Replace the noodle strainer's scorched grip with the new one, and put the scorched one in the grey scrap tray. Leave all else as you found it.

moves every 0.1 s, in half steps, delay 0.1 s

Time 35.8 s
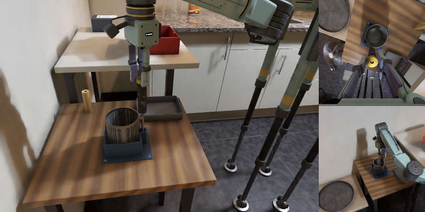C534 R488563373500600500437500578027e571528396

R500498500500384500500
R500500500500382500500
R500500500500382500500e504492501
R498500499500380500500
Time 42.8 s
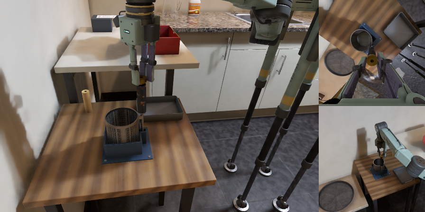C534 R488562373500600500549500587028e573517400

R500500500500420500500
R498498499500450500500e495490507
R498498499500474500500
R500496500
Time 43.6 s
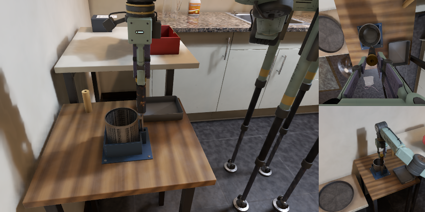C534 R488561373500600500498500600028e573515401

R500486500
R500482500
R501482498500504500500
R506482496500526500500
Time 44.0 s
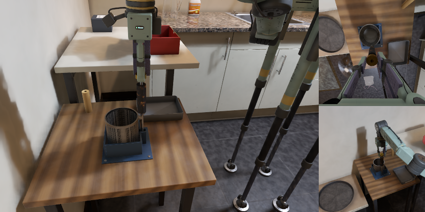C534 R488558373500600500499500600028e572514402

R515484493500554500500
R530492483500578500500e526500486
R543500475500594500500e539502480
R549504471500602500500e544506478
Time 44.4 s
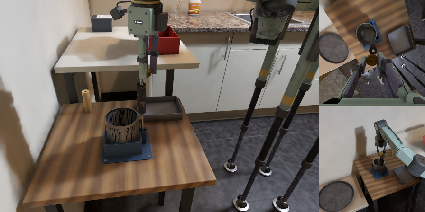C534 R494556370500600500549500587028e577514399

R549504471501604498500e542510479
R546504472501604498500e539510480
R546508474501604498500e539512482
R541512477500606500500e537516482
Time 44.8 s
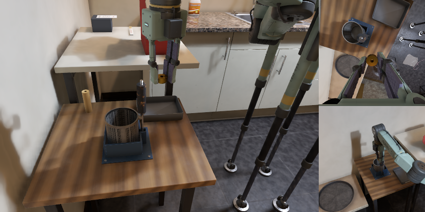C534 R504557364500600500595500530028e586517394

R538514478500606500500e534518483
R532520482501604498500e529520485
R528528483501604498500e526524486
R522538487501606498500e525528486
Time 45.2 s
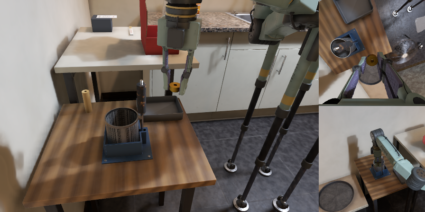C534 R511562359500600500589500454028e593521391

R519546490500604500500e523532483
R511554493500606500500e521538484
R506560496500604500500e512538485
R503566499500606500500e512544485
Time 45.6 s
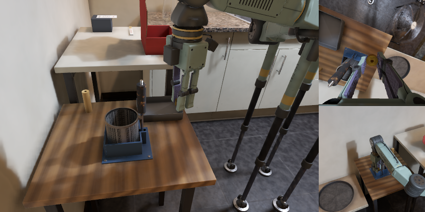C534 R513573358500600500531500405028e597529387

R500564500500604500500e509538488
R500564500500606500500e508540490
R500564500500604500500e505538491
R499566502500604500500e507540492
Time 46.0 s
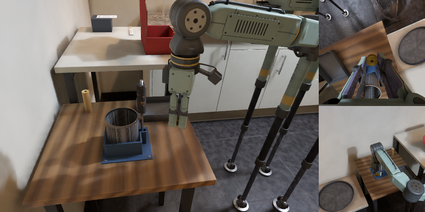C534 R513587358500600500457500410028e599537385

R500566500500606500500e505538493
R500568500500606500500e508540495
R500566500500606500500e504540495
R500564500500602500500e506538496
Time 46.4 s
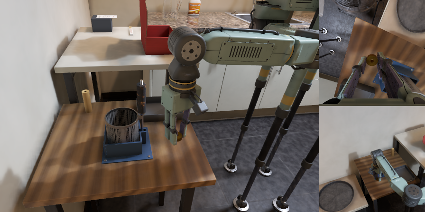C534 R513601358500600500406500466028e600546384

R500558500500594500500e505532498
R500548500500578500500e504524500
R500536500500558500500e504520500
R500520500500532500500e503512499
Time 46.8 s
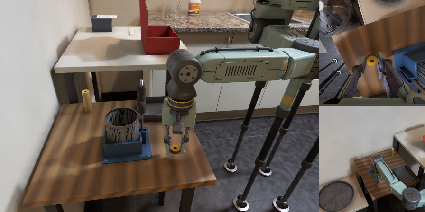C534 R513612358500600500403500523028e600552384

R500504500e500502500
R500498500500502500500
hold
R500498500
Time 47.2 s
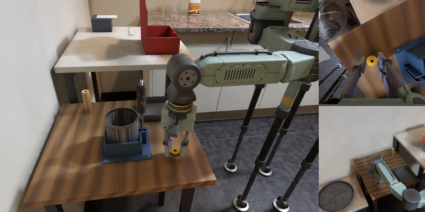C534 R513613358500600500404500528028e600552384

R500502500
R500510500
R500518500
R500522500
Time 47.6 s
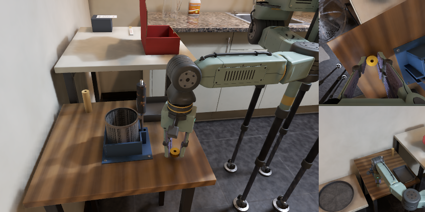C534 R513615358500600500404500528028e600553384

R500522500
R500514500
hold
hold
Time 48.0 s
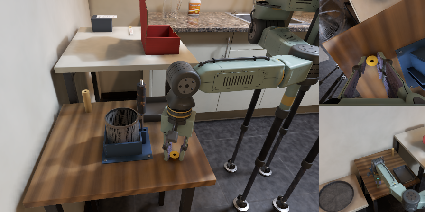C534 R513617358500600500404500527028e600555384

R502504501500500500511
hold
hold
R500504500500500500500
hold
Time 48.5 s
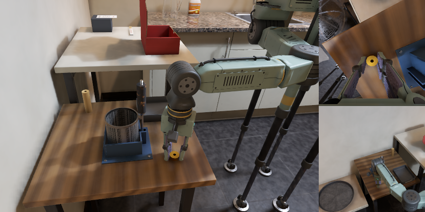C534 R513618358500600500404500527030e600555384

hold
hold
hold
R500486500500500500508
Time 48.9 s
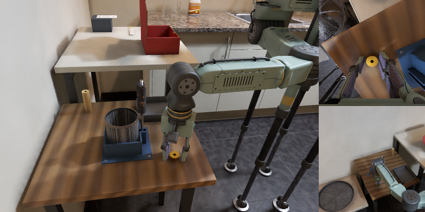C534 R513618358500600500404500527039e600555384

R499460502
R496436505494508504509e511462500
R492422510486520510500e526454499
R488414515475534516500e539454499
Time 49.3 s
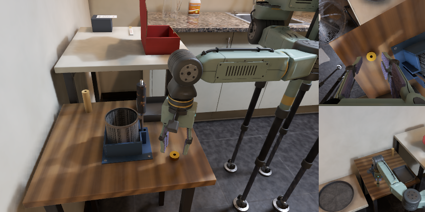C534 R513606359496600495406498534052e603548383

R484416520467544520500e549462501
R478418526464548523500e554468503
R477422528463548525500e552474504
R474428529463546525503e554482505
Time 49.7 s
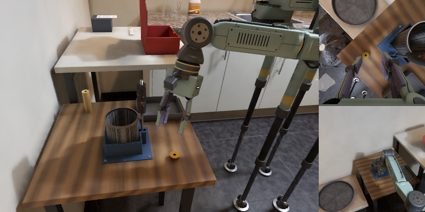C534 R508588364475593474423497564052e614541384

R472436535464536527500e547492505
R466448541465522532500e539500504
R460462549467510537497e525506503
R458474544472504536495e509518499
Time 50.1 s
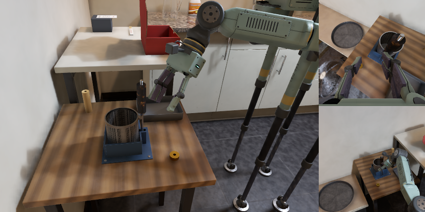C534 R502577373449575458437500577053e622540385

R459486530476500531500e495524496
R458496510483500524495
R453506493
R454512481499500504495
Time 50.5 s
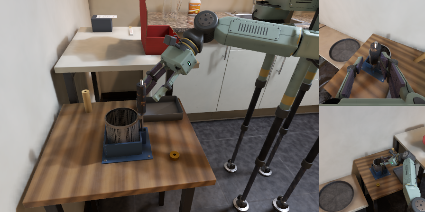C534 R494575376438560450437499578044e620544384

R461514473
R474512478
R489504490
hold
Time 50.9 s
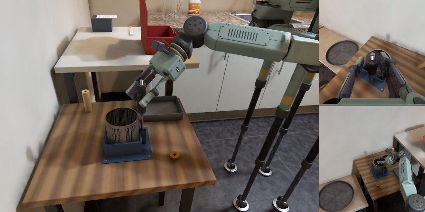C534 R486577372437560450437499578041e613546383

hold
hold
R500500500500500500460
hold
hold
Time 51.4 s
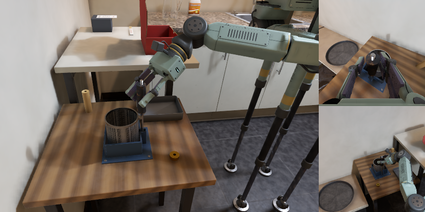C534 R487577372437560450437499578036e613546383

hold
hold
hold
hold
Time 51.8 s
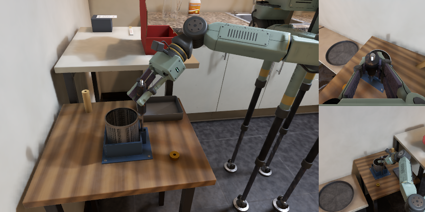C534 R487577372437560450437499578023e613546383

hold
hold
hold
R500498500
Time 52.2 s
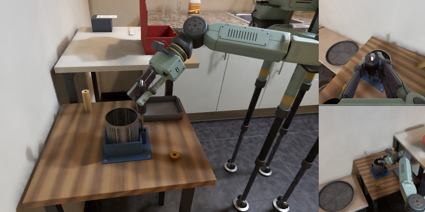C534 R487577372437560450437499578022e613546383

R500486500
R500470500
R500454500
R500442500
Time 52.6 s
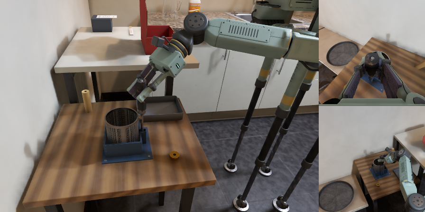C534 R487572372437560450437499578022e613543383

R500430500
R500426500
R500428500e497458508
R498430499e495458509
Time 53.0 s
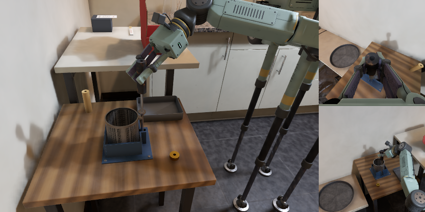C534 R487557372437560450437499578022e612535385

R498442499
R500464500
R500482500
R500494500
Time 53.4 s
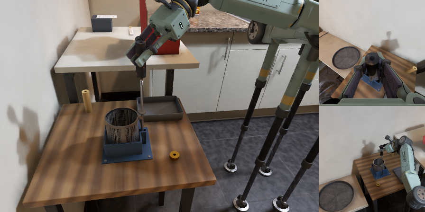C534 R487548372437560450437499578022e612531386

hold
hold
R509502527
R517506557500502500500
R523520581500506500500
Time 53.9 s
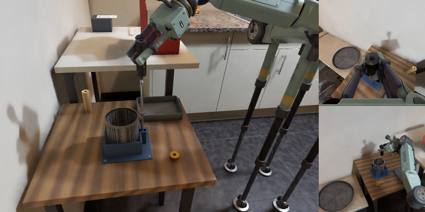C534 R488548376437560450437499578022e613530386

R525538588501514498500e522508499
R523560583501522498500e532526495
R521578576501530498500e537548492
R521590572502534501500e541562494
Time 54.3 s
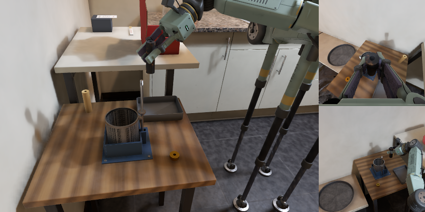C534 R493558393432560458447499585022e619536385

R518592566502534501500
R515592559500530500500
R514598554501524498500
R512596543501514498500
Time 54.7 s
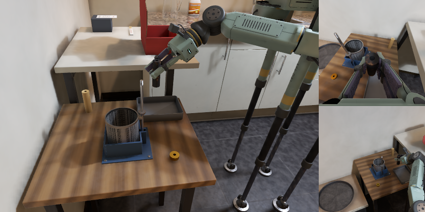C534 R496575406424560473466499594022e625547384

R511590534
R508570524
R505550517
R502526507
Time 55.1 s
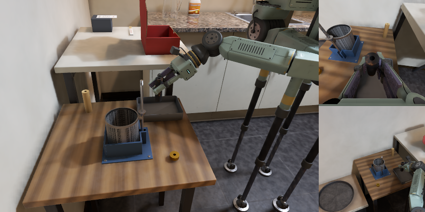C534 R499594414423560478471499596022e626561384

R501510503
hold
hold
R501520498
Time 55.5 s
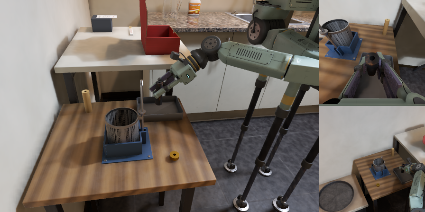C534 R499597414423560478471499596022e625561384

R501542498
R500546500
R500534500
R500526500
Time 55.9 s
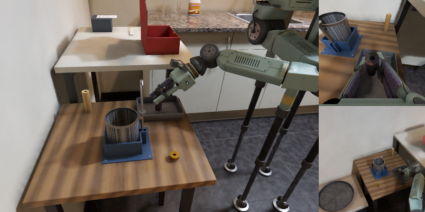C534 R499605414423560478471499596022e626567385

R500522500
R500512500
hold
hold
